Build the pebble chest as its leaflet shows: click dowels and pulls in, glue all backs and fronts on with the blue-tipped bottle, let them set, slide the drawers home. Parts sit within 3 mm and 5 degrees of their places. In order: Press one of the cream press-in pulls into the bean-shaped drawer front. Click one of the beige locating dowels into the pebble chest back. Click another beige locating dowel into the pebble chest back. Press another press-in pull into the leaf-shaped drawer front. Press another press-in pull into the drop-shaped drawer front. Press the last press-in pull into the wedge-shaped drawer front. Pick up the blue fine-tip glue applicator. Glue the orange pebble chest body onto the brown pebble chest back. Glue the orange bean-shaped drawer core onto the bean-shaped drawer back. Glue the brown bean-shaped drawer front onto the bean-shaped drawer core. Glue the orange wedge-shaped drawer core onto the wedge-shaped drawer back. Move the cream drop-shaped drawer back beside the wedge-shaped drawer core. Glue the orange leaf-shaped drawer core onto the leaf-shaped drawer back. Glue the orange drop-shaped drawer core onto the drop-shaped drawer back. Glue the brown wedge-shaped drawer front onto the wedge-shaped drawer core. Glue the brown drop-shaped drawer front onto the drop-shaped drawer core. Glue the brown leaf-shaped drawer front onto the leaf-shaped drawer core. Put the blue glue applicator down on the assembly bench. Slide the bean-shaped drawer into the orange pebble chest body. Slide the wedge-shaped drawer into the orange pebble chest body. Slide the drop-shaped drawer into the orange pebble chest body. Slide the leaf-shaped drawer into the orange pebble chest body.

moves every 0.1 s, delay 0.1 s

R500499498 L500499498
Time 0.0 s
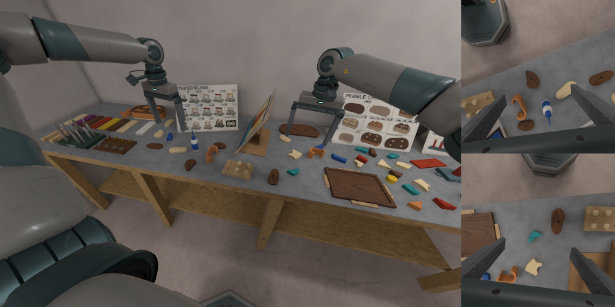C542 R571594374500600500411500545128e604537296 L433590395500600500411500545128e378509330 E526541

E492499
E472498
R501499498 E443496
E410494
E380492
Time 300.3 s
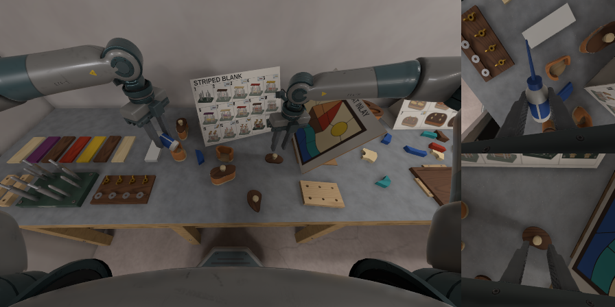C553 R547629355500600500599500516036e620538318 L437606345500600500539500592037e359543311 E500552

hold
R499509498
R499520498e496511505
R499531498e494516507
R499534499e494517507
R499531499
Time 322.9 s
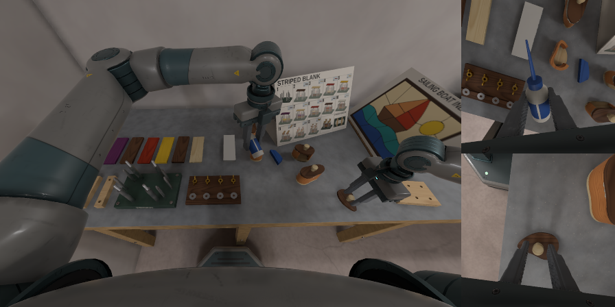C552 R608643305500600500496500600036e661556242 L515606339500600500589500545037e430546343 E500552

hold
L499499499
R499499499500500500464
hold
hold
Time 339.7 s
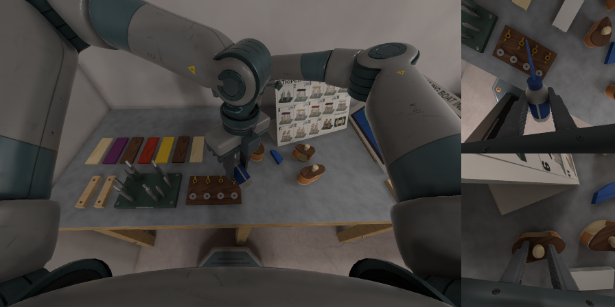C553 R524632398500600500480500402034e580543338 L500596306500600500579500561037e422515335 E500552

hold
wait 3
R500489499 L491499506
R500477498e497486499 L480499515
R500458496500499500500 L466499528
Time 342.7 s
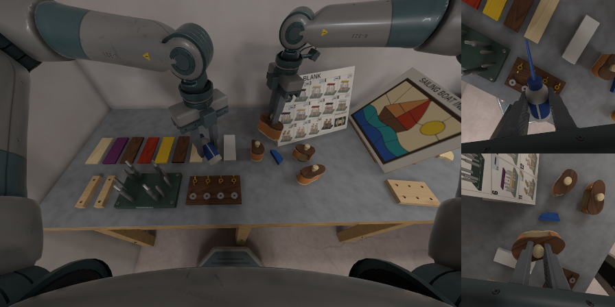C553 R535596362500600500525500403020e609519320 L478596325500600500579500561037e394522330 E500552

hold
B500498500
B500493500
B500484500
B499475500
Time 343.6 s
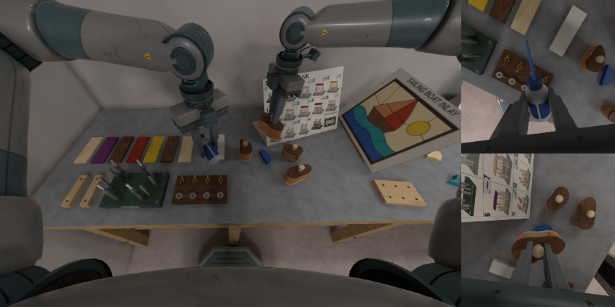C553 R535596362500600500525500403020e607519320 L479596325500600500579500561037e392522330 E500552

B498440501
B499435501
B499431500
L502499499 B498428500
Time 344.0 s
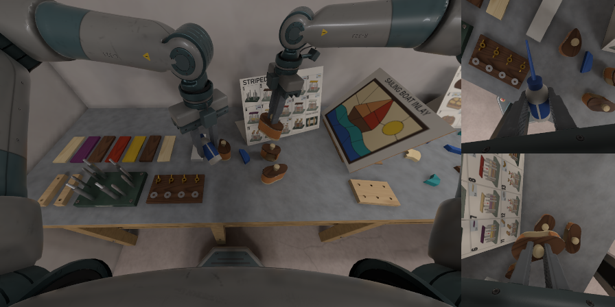C552 R535596362500600500525500403020e609519320 L479596325500600500579500561037e395522330 E500552

B498426501
B498425501
B498425501
B498427500
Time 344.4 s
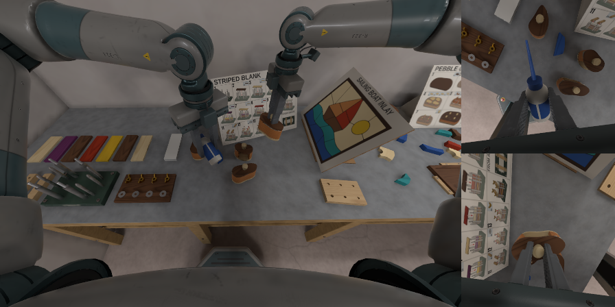C553 R535596362500600500525500403020e605519320 L479596325500600500579500561037e390522330 E500552

B498429500
B498433500
B499437501
B499442501
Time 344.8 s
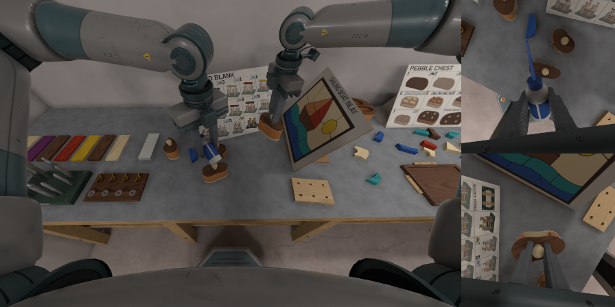C553 R535596362500600500525500403020e605519320 L478596325500600500579500561037e390522330 E500552

B499448501
B499455500
B499463500
B499471500
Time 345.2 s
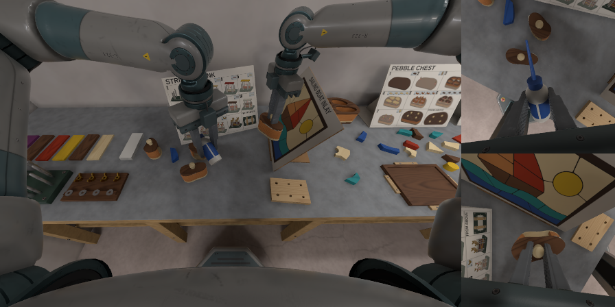C553 R535596362500600500525500403020e606519320 L478596325500600500579500561037e391522330 E500552

B499479500
B500488500
B500494503
B498492512
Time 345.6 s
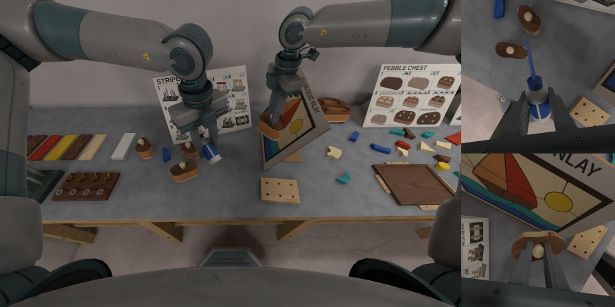C552 R535596362500600500525500403020e607519320 L478596325500600500579500561037e393522330 E500552

B496482527
B494471543
B493461556
B492454565
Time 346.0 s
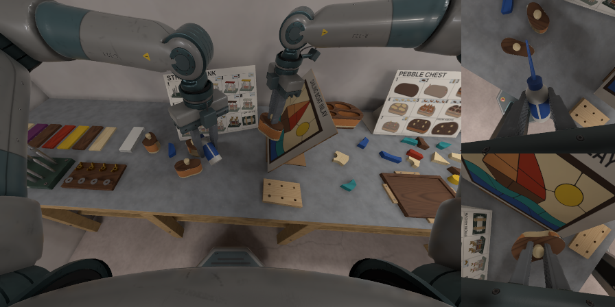C553 R535596362500600500525500403020e610519318 L479596325500600500579500561037e396522332 E500552

B492450572
B493449574
B493451572
B493455566
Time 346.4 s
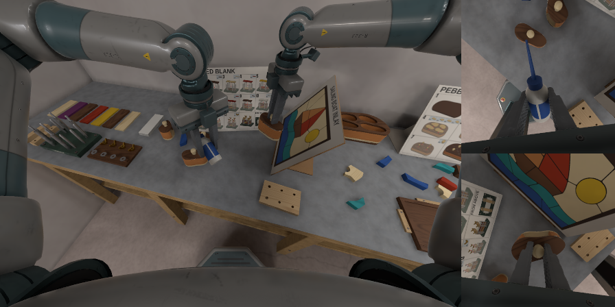C552 R535596362500600500525500403020e608519320 L478596325500600500579500561037e394522330 E500552

B493462556
B495471543
B497482528
hold
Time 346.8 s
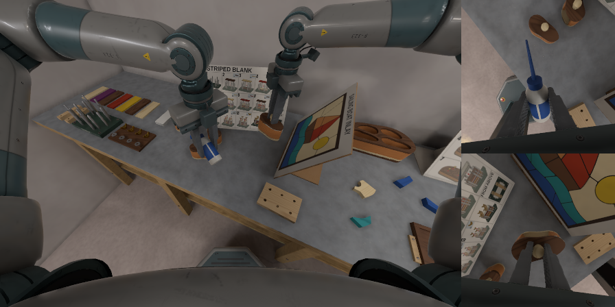C552 R535596362500600500525500403020e608519320 L478596325500600500579500561037e394522332 E500552

hold
hold
hold
hold
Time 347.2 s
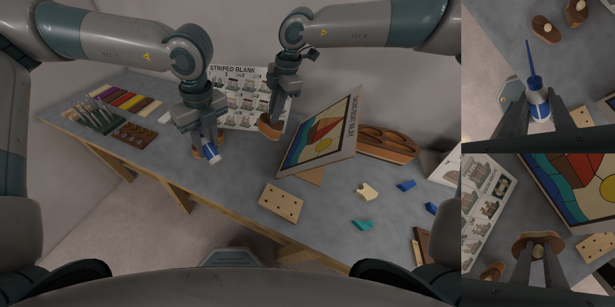C553 R535596362500600500525500403020e609519320 L479596325500600500579500561037e395522330 E500552

hold
hold
hold
hold
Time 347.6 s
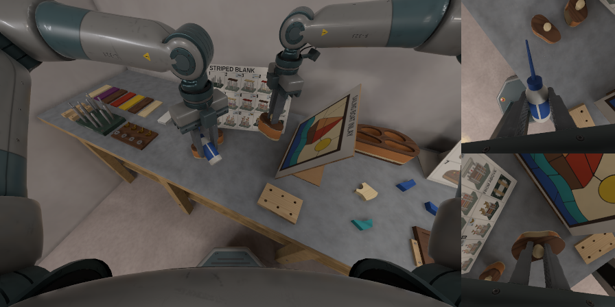C553 R535596362500600500525500403020e609519320 L479596325500600500579500561037e394522330 E500552

hold
hold
R501497499
R507489499500499500500
R515479499
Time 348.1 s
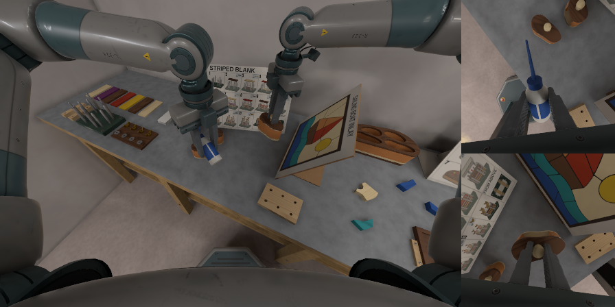C553 R535596362500600500525500403020e609519320 L479596325500600500579500561037e394522330 E500552

R527463498500498500500
R537450497500497500500
R546439498500496500500
R550434497500495500500
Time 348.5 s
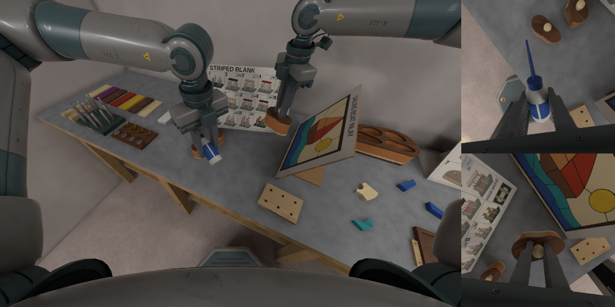C553 R542587362500600500527500404020e614516315 L479596325500600500579500561037e394522330 E500552

R552432498500495500500
R553432499500495499500
R556437503500495499500e515484476
R561444510500495499500e512487480
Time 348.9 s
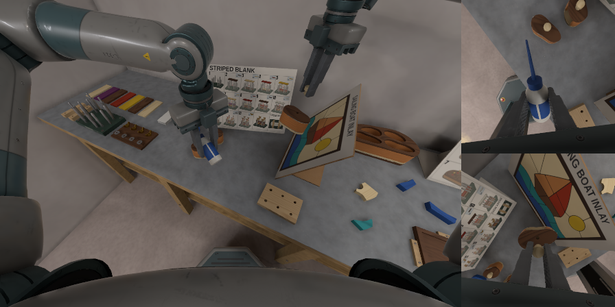C552 R560564362499600500532500405020e623510304 L478596325500600500579500561037e394522330 E500552

R566456518500494499500e509493486
R571468526500494499500e505492489
R574481533500493499500e501495496
R576490536500493499500e498498501
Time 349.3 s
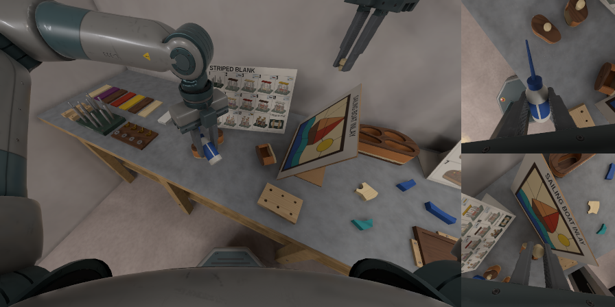C552 R578551366499600500538500407020e626508300 L479596325500600500579500561037e394522330 E500552

R578496530501493499500e501503501
R581499519501493498500e505502495
R582499501502493498500e515504486
R582499485501493498500e522506479
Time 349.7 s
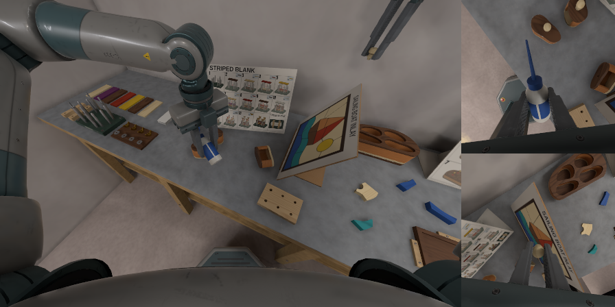C553 R606548376499600499546500411020e628507297 L479596325500600500579500561037e394522330 E500552

R579501470501493499500e531513470
R576505462500493499500e533515466
R572515462500493499500
R568528466500494499500
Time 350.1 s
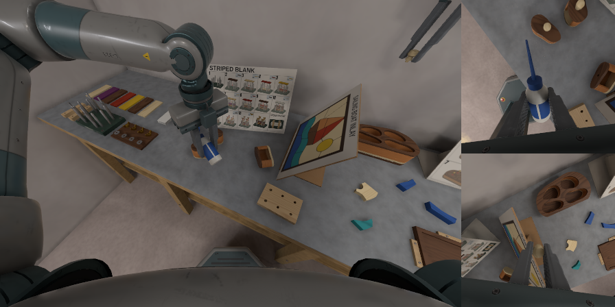C552 R628549369499600500551500414020e636510289 L478596325500600500579500561037e394522330 E500552

R563542474500494499500
R558554481500495499500
R552563488500495499500
R547568493500496500500
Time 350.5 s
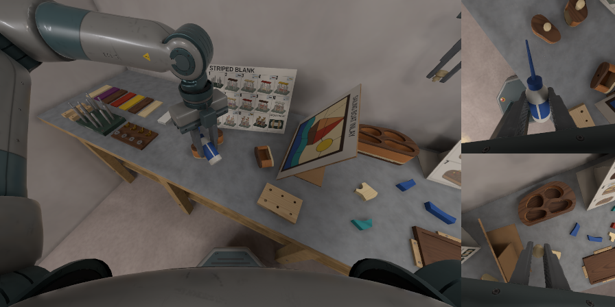C552 R649560360500600500557500418020e646519279 L478596325500600500579500561037e394522330 E500552

R544571496500496500500
R543571497501496500500
R542571497501496499500
R540568498501496499500
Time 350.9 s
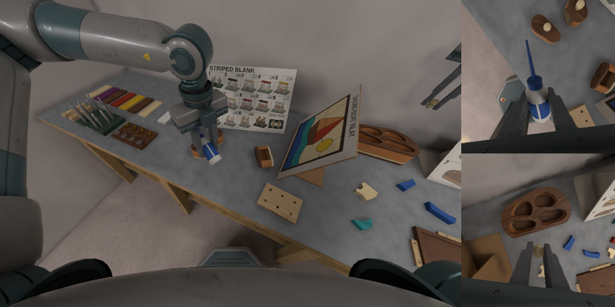C552 R664583358499600499561500421020e650530276 L478596325500600500579500561037e394522330 E500552

R536560498
R530550498501497499500
R522537498
R515526498
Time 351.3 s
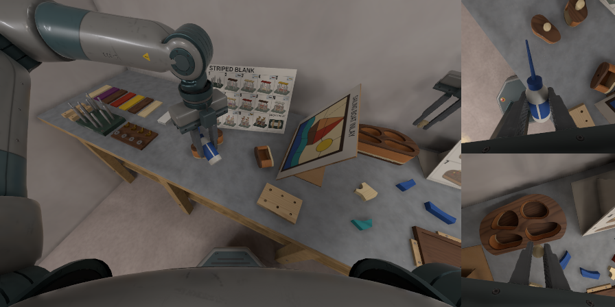C552 R676603358499600499564500423020e652539276 L478596325500600500579500561037e393522330 E500552

R508514499
hold
hold
hold
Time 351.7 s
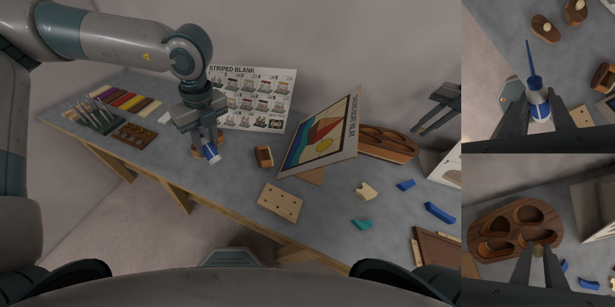C552 R680610358500600500565500424020e652541277 L478596325500600500579500561037e393522330 E500552

hold
hold
hold
R498498498
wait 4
Le502489497
Le503478493
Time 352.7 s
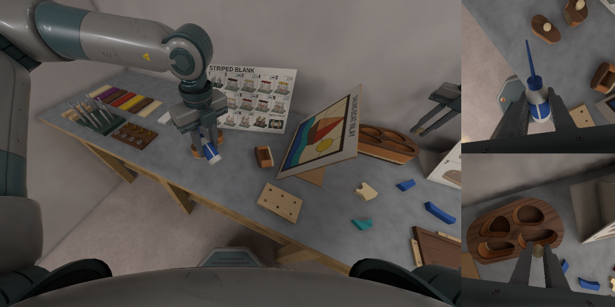C552 R680610358500600500565500424020e652541277 L478596325500600500579500561037e393522330 E500552

Le505467489
Le506465488
Le508464487
hold
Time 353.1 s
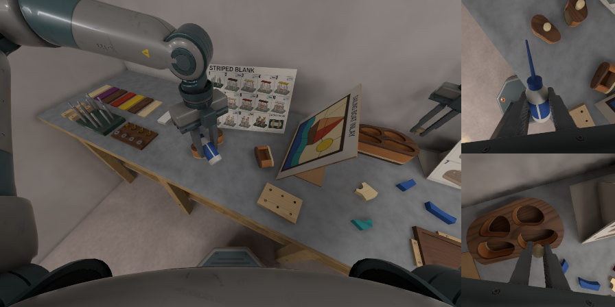C552 R680610358500600500565500424020e652541277 L478596325500600500580500561037e395511326 E500552

Le504484494
R498498499
hold
hold
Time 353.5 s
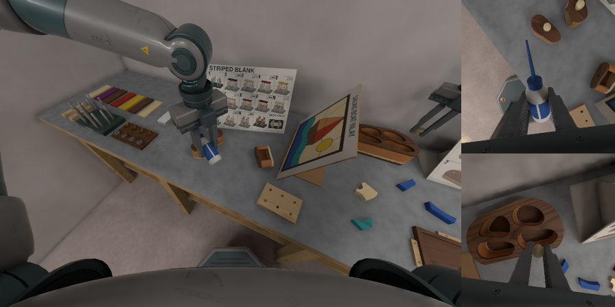C552 R680610358500600500565500424020e652541277 L478596325500600500579500561037e396507324 E500552

hold
hold
R492489498
R483478498
R470461498500501500500e499483496
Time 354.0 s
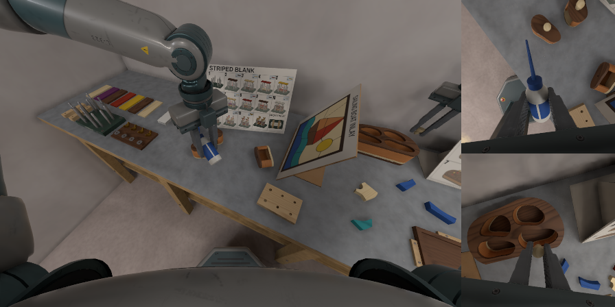C552 R678608358500600500565500424020e652541276 L478596325500600500579500561037e396507324 E500552

R460448497e499481495
R452437496e497476497
R448433496499502500500
R446431496
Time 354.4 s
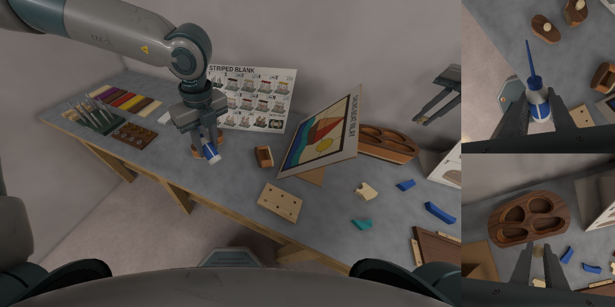C552 R667594358501600501564500423020e652536273 L478596325500600500579500561037e396507324 E500552

R443432496499502501500
R438437496499502501500
R431445495499502501500
R424457495499503500500e488477511
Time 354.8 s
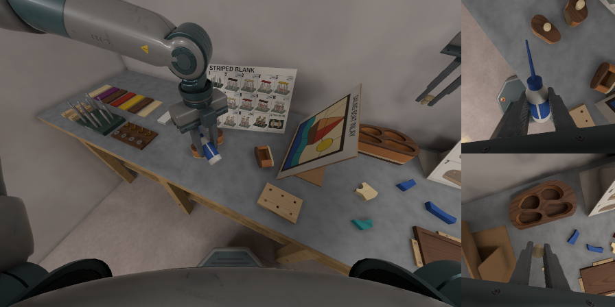C552 R650573357500600500562500422020e651528274 L478596325500600500579500561037e396506324 E500552

R419468495499503500500e486477515
R415480495500503501500e486479516
R412488495500503501500e484482519
R411494495500503501500e482483522
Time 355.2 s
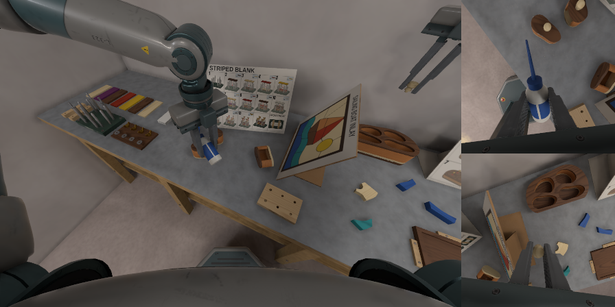C552 R622563356501600500559500419020e646520278 L478596325500600500579500561037e396507324 E500552

R410497495499503501500e478482526
R410499495499503501500e475481529
R410502495499503501500e472480531
R412509495500503501500e470483533
